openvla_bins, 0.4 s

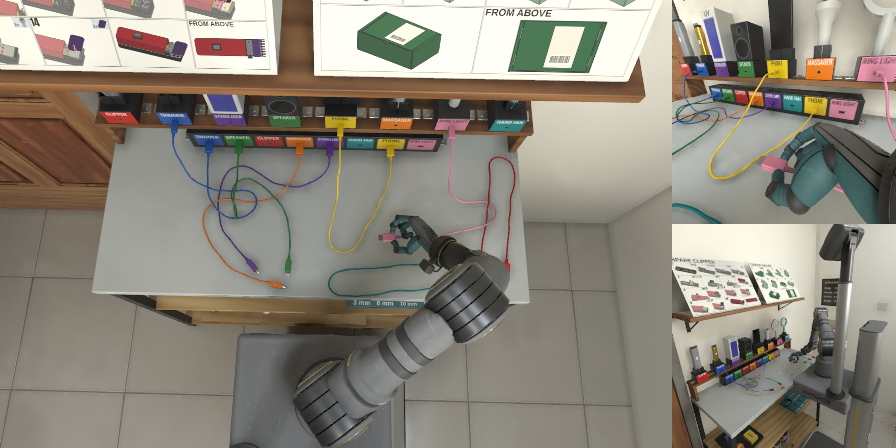R 120 29 1141, -72 24 65, -5 -95 29, 5, tips 15 26 91, 16 51 92, 6 37 54. Base. Camera 1145, 0 -29 -96

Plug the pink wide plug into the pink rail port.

138 99 109 128 147 190 0 128 126 130 128 130 130 128 128 127 128 128 128
